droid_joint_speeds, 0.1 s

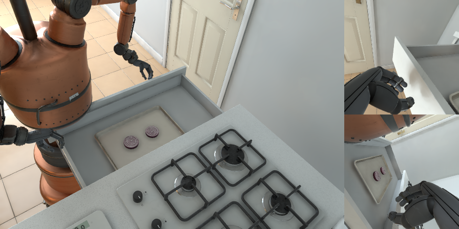R joints -6 74 -35 122 -72 -76 -34, 358 -92 982, 35 29 -89, -1 95 31, 22, tips 13 22 104, 18 56 105, 3 57 105, -10 57 102. L joints 110 77 3 99 -65 -60 64, 72 498 854, 79 -16 -59, 0 -96 27, 22, tips 12 -22 104, 18 -57 105, 3 -57 105, -10 -57 102. Torso joints 359. Camera 1034 -136 1839, -50 44 -74, 58 81 9

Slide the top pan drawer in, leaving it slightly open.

[0.00, 0.00, 0.00, 0.01, 0.00, 0.00, 0.00, 0.72, 0.000, 0.000, 0.000, 0.000, 0.000, 0.000, 0.000, 0.000, 0.000, 0.000, 0.000, 0.000, -0.01, -0.01, 0.01, 0.02, 0.02, 0.01, -0.01, 0.72, 0.000, 0.000, 0.000, 0.000, 0.000, 0.000, 0.000, 0.000, 0.000, 0.000, 0.000, 0.000, 0.000]
